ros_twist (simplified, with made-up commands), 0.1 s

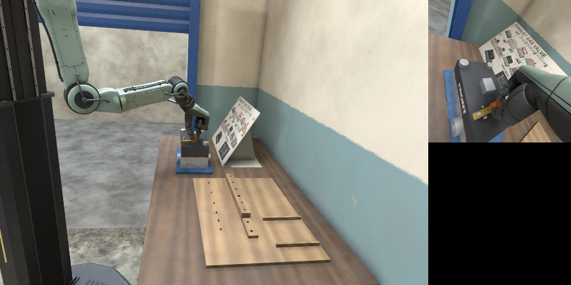R 402 404 949, 2 3 -100, 45 89 4, 4, tips 20 39 148, 21 71 150, 9 54 76, -13 51 68. Base. Camera 748 -782 1343, -20 92 -32, 97 23 7

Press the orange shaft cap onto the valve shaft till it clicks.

twist: {linear: {x: -0.003, y: 0.000, z: -0.029}, angular: {x: 0.00, y: 0.00, z: 0.00}}
gripper: {position: 0.000}
thumb: {thumb_x: 0.000, thumb_y: 0.000, thumb_z: 0.000}
index: {index_x: 0.000, index_y: 0.000, index_z: 0.000}
middle: {middle_x: 0.000, middle_y: 0.000, middle_z: 0.000}
ring: {ring_x: 0.000, ring_y: 0.000, ring_z: -0.010}
cmd_vel: {linear: {x: 0.000, y: 0.000}, angular: {z: 0.00}}
